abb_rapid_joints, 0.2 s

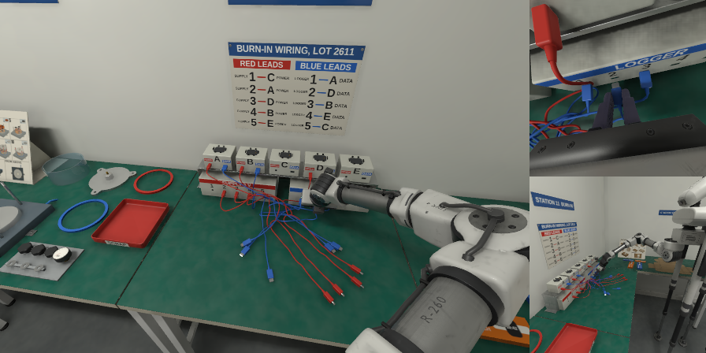R joints 54 102 -116 98 68 -42 60, 868 -96 48, 54 -1 -84, -3 -100 0, 16. Torso joints 655. Base. Head 7 39. Camera 255 11 658, 77 10 -63, 13 -99 0
MoveAbsJ [54.0,101.9,-116.0,97.9,67.7,-41.6,60.4], vmax, fine, tool0;
g_MoveTo 15.7;
Set_torso [654.9];
Set_base [0.0,0.0,0.0];
Set_head [7.2,38.7];

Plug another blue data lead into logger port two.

MoveAbsJ [53.9,101.5,-116.1,97.6,67.5,-41.5,60.4], vmax, fine, tool0;
g_MoveTo 0.0;
Set_base [0.2,0.1,0.0];
